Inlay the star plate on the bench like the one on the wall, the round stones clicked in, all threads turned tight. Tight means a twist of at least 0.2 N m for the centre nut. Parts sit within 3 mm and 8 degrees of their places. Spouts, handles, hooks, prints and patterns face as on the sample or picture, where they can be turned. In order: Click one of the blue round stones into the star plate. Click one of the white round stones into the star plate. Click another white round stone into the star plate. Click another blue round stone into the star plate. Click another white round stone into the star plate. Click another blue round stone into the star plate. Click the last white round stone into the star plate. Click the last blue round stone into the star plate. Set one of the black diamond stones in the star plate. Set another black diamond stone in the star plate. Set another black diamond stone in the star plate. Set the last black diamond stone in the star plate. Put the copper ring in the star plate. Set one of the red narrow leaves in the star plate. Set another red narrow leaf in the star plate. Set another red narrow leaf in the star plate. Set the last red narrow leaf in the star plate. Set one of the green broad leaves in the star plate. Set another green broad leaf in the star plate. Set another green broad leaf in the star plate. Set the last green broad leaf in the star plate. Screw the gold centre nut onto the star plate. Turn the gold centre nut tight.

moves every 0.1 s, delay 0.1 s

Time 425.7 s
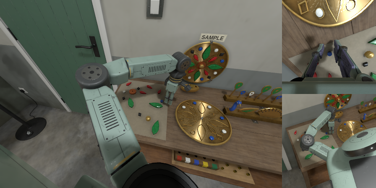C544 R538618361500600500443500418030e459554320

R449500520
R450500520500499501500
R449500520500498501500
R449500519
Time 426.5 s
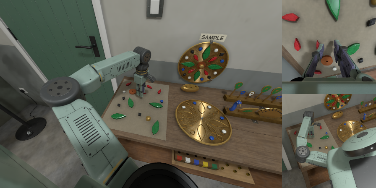C544 R495618377501600500446500416030e440558306

R453501518500499501500
R456501517
R463502514501499501500
R470502511
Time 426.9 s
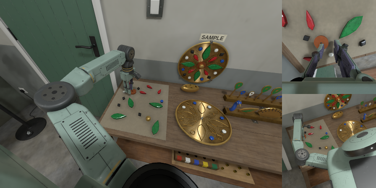C544 R474619385500600499447500415030e436560303

R478501508
R487501506500499500500
R493501503
R496501502
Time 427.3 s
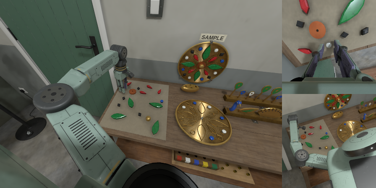C544 R467619388500600500448500415030e436561303

hold
hold
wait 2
R501502500
R501505501500501500500
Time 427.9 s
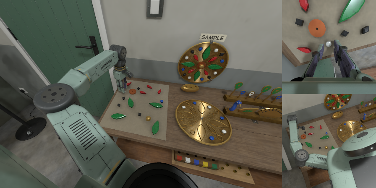C544 R466620388500600500448500414030e436561303

R501508501
R500509501
R500509500
R500507500
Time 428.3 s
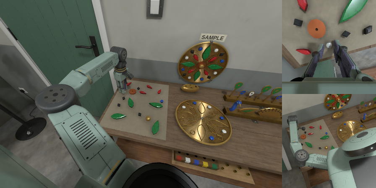C544 R467622388500600500447500415030e436563303

R500504500
R500503500
hold
hold
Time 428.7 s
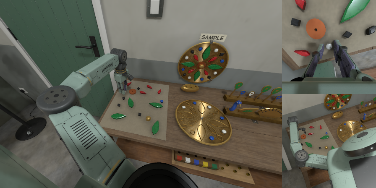C544 R467625388500600500447500415030e436564303

R500500500501500500478
hold
R500499500500500500500
hold
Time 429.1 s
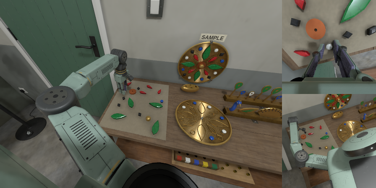C544 R467625388500600501447500415021e436564303

R500500500
hold
hold
hold
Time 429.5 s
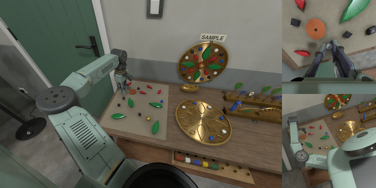C544 R467625388500600500447500415017e436564303

hold
hold
R500497500
R500495500
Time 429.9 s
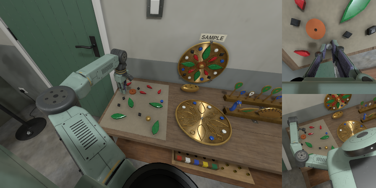C544 R467625388500600500447500415016e436564303

R500491500
R501489499
R505488496500498500500
R511489491500495500500
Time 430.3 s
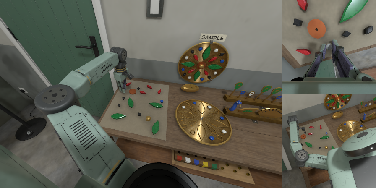C544 R467621388500600500448500415016e436562303

R519491485500491500500
R527494479500488500500
R534496473499485500500
R538498470499483500500
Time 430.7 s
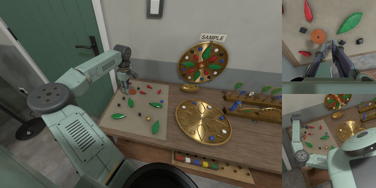C544 R474618382500600501458501409016e435559300

R541499468499482500500e501486495
R542500468500482499500
R541500468500482499500
R541500467499481499500
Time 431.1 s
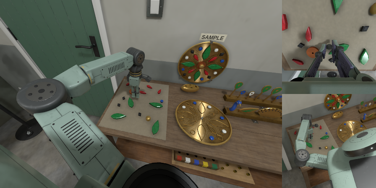C544 R496616368499600501485501401016e438551299

R541500467499481499500
R542500468499481499500e508497508
R542500468500481500500e508504512
R542500468500482500500e512500514
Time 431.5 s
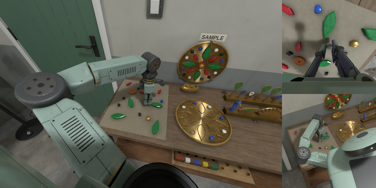C544 R513616354500600500512500401016e441549302

R542500468500482500500e514495514
R542500467499481499500e516502518
R541500467499481499500e518504520
R541500468499481499500e524500521
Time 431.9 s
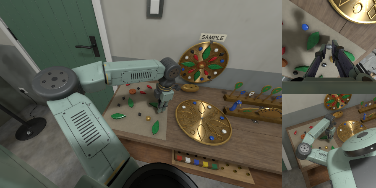C544 R529616342499600500535501406016e446548307

R542500467500481500500e527504524
R541500468500482500500e529503524
R540501469500482499500e533497521
R537501471500483499500e532499520
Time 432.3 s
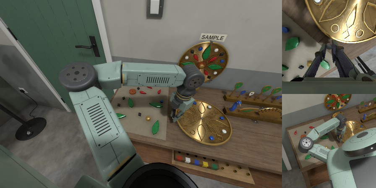C544 R546616328499600500558501419016e457549316

R531502476499485500500e529509520
R526503480499488500500e526506516
R521504484500491499500e521500510
R515503488500493499500
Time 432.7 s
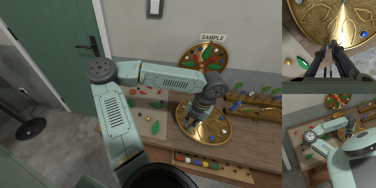C544 R558618317499600500576500435016e470550325

R509503492500495500500
R507503495500497500500
R504502497
R502501499
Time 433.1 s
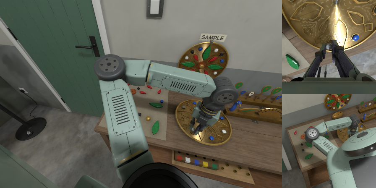C544 R562620314500600500580500439016e473550326

R500501500
R500501500500499500500
hold
R500500500500500500500
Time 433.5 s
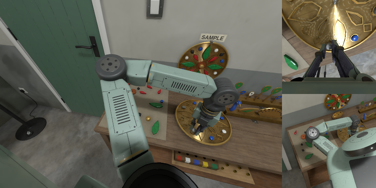C544 R562620314500600500580500440016e473550326

hold
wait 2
R500502500
R500504500
R500506500
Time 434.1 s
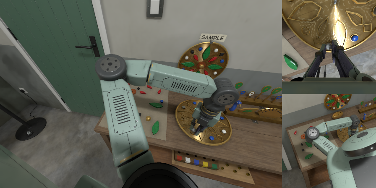C544 R562621314500600500580500440016e473550326

R500506500
R500505500
R500504500
R500504500
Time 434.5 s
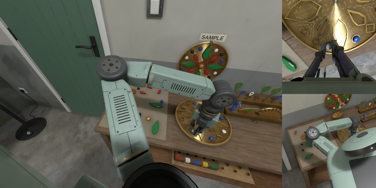C544 R562623314500600500580500440016e474551327

R500504500
R500505500
R500507500
R500509500
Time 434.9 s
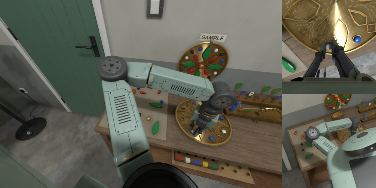C544 R562624314500600500580500440016e474552327

R500511500
R500511500
hold
hold
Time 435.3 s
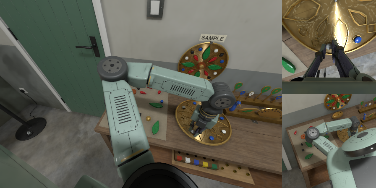C544 R563624314500600500580500440016e474552327

R500507500
R500503500
R500500500
R500498500
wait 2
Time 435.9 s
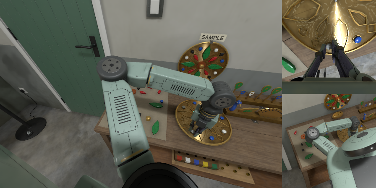C544 R562624314500600500580500440016e474551327

R500500500
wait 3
R500500500500500500510
R500500500500500500507
hold
hold
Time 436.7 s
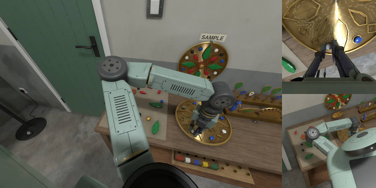C544 R562624314500600500580500440023e474551327

R500499500
R500496500
R500494500
R500493500
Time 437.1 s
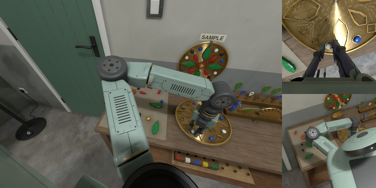C544 R562623314500600500580500440023e474551326

R499492502
R495492507
R491493514500500500507
R485495524
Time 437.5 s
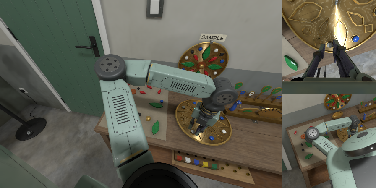C544 R561620316500600500580500440023e471550325

R480497532500501500500
R476498540
R473499544500501500500
R472500546
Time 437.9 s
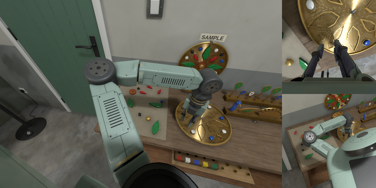C544 R553618330500600500579500439030e461553321

R472500546500501500500
R472500545
R472501544501501501500
R475502540
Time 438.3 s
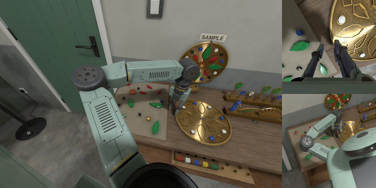C544 R542618346501600499579499438030e456555319

R479502535501501500500
R483502528
R487502521
R492501515
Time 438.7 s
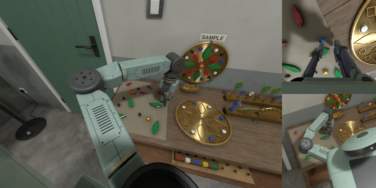C544 R532619362501600499578499437030e453558318

R495501509
R498500504
hold
hold
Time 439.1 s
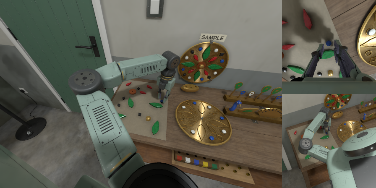C544 R530619366500600500578500437030e453558318

R500500500
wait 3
R501503501
R501506501500501500500
R501509501
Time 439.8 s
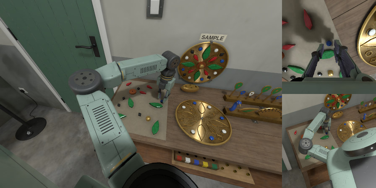C544 R530620366500600500578500437030e454559318

R500510501
R500509501
R500508500
R500505500
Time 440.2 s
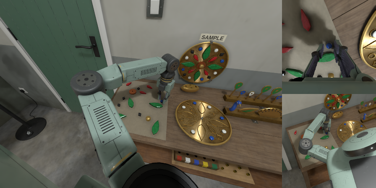C544 R531624366500600500577500437030e454560319

hold
R500501500
R500500500500500501478
hold
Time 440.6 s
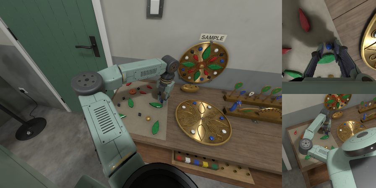C544 R531625366500600500577500437030e454561319

R500500500500500500500
hold
hold
hold
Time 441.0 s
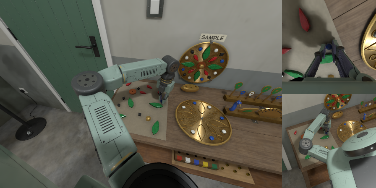C544 R530625366500600500577500437018e454561319

hold
hold
hold
hold
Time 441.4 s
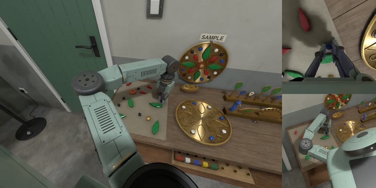C544 R531625366500600500577500437017e454561319

R500498500
R500495500
R500491500
R500489499
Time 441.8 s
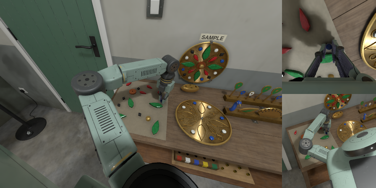C544 R531624366500600500577500436017e454560319

R503488495499501500500
R507489490499502500500e501498500
R514491482500504500500
R519494474500505500500
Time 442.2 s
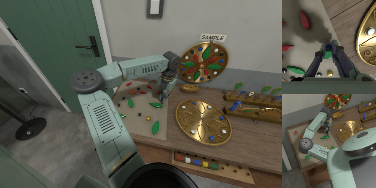C544 R532619364500600499576500435017e454558318

R524496467500506500500
R527498463500507500500
R527500463500507500500
R524501466499507500500
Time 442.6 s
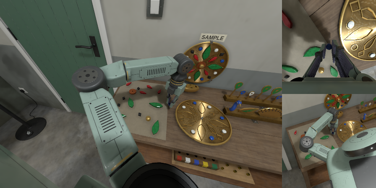C544 R541617351500600500571500429017e457556320

R521502470499506500500
R517503475499505500500
R514504480
R511504486500503499500
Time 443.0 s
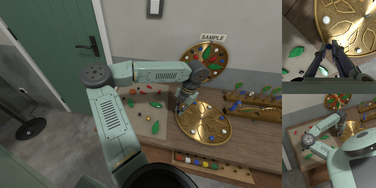C544 R550618338499600500564500423017e462555322

R508503491
R504503494
R502502496
R501501498
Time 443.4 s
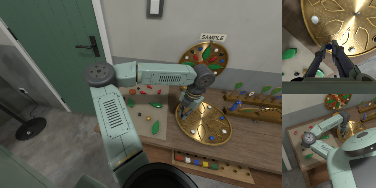C544 R554619334500600500562500421017e464555324

R501501499
hold
R500500500500501500500
hold
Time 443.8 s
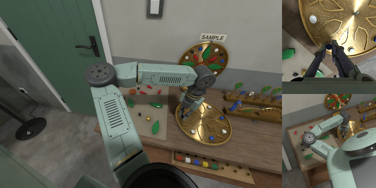C544 R554620333500600500562500422017e464555324

hold
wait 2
R500502500
R500505500
R500506500
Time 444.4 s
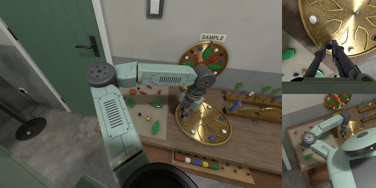C544 R554620333500600500561500421017e464555324

R500506501
R500505500
R500504500
R500504500
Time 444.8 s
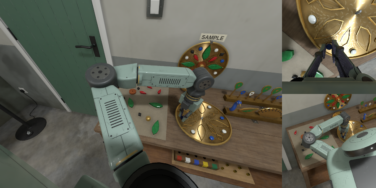C544 R554623333500600500561500421017e464557324

R500504500
R500506500
R500508500
R500508500
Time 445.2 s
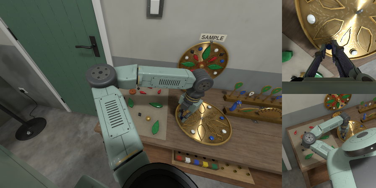C544 R554624333500600500561500421017e464557324

R500510500
R500511500
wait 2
R499507500
R499504500
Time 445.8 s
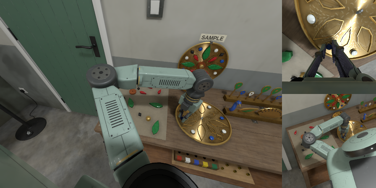C544 R554624334500600500561500421017e465557325

R500501500
R500499500
R500498500
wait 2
R500500500
hold
